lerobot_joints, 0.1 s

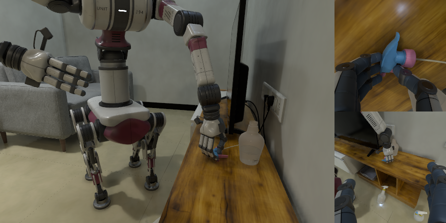R joints 133 51 17 96 37 -49 -58, 587 -234 328, 21 90 -39, 98 -22 3, 126, tips 0 -75 145, 23 74 147, 0 74 147, -23 74 147. L joints 97 -7 1 44 -26 -32 -60, 671 206 28, 6 18 -98, -2 98 18, 21, tips 0 14 145, 23 -23 146, 0 -25 147, -23 -21 146. Torso joints 97. Camera 1196 -312 404, -83 47 -28, 49 87 0
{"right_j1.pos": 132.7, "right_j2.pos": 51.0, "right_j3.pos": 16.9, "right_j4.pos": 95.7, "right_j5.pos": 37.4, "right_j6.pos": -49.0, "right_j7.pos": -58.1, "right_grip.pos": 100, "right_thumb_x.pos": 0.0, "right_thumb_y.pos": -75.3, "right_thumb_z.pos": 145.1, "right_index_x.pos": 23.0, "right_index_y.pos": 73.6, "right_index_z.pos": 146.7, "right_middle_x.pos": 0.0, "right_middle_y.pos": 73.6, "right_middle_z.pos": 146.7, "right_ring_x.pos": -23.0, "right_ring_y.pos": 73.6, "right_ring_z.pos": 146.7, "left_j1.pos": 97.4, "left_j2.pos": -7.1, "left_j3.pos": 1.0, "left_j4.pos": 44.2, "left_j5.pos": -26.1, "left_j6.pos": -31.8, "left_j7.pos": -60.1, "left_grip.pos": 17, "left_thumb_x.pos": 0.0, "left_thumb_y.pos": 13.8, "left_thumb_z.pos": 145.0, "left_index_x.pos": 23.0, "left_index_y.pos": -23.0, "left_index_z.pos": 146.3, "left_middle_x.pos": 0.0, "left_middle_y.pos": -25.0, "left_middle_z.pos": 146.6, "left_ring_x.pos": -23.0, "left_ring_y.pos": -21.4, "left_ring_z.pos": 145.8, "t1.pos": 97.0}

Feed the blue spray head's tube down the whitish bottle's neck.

{"right_j1.pos": 132.6, "right_j2.pos": 51.0, "right_j3.pos": 16.9, "right_j4.pos": 95.7, "right_j5.pos": 37.4, "right_j6.pos": -49.0, "right_j7.pos": -58.0, "right_grip.pos": 100, "right_thumb_x.pos": 0.0, "right_thumb_y.pos": -75.3, "right_thumb_z.pos": 145.1, "right_index_x.pos": 23.0, "right_index_y.pos": 73.6, "right_index_z.pos": 146.8, "right_middle_x.pos": 0.0, "right_middle_y.pos": 73.6, "right_middle_z.pos": 146.8, "right_ring_x.pos": -23.0, "right_ring_y.pos": 73.6, "right_ring_z.pos": 146.8, "left_j1.pos": 96.2, "left_j2.pos": -7.9, "left_j3.pos": 1.5, "left_j4.pos": 41.0, "left_j5.pos": -25.8, "left_j6.pos": -33.7, "left_j7.pos": -60.3, "left_grip.pos": 5, "left_thumb_x.pos": 0.0, "left_thumb_y.pos": 7.9, "left_thumb_z.pos": 142.9, "left_index_x.pos": 23.0, "left_index_y.pos": -20.8, "left_index_z.pos": 145.9, "left_middle_x.pos": 0.0, "left_middle_y.pos": -20.8, "left_middle_z.pos": 145.5, "left_ring_x.pos": -23.0, "left_ring_y.pos": -18.6, "left_ring_z.pos": 145.4, "t1.pos": 97.0}
